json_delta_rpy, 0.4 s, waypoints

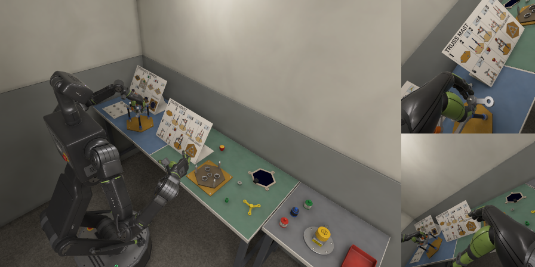R 277 -380 376, 23 92 -31, 97 -25 0, 96, tips 15 -12 123, 21 106 124, 4 106 125, -13 107 122, -28 104 102. L 500 266 214, 0 1 -100, -89 45 0, 17, tips 15 -30 124, 24 -62 126, 6 -61 125, -10 -42 57, -22 -42 51. Base. Camera -196 -995 1141, 57 54 -63, 71 -70 4

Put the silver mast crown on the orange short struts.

{"right": {"position": {"x": 0.0, "y": -0.1, "z": 0.1}, "rotation": {"roll": 0.0, "pitch": -0.1, "yaw": 0.0}, "thumb": {"thumb_x": 0.0, "thumb_y": 0.1, "thumb_z": 0.0}, "index": {"index_x": 0.0, "index_y": -0.1, "index_z": 0.0}, "ring": {"ring_x": 0.0, "ring_y": -0.1, "ring_z": 0.0}}, "left": {"position": {"x": 27.5, "y": 53.4, "z": 71.0}, "rotation": {"roll": 0.0, "pitch": 0.1, "yaw": -18.1}, "grip": 0.02, "thumb": {"thumb_x": 0.9, "thumb_y": -10.0, "thumb_z": -2.5}, "index": {"index_x": -1.2, "index_y": 6.9, "index_z": -2.0}, "middle": {"middle_x": -0.1, "middle_y": 4.4, "middle_z": -1.8}, "ring": {"ring_x": -0.1, "ring_y": -0.6, "ring_z": -0.5}, "little": {"little_x": 0.6, "little_y": 0.7, "little_z": 0.1}}, "base": {"forward": 0.0, "left": -0.2, "turn_left": 0.0}}
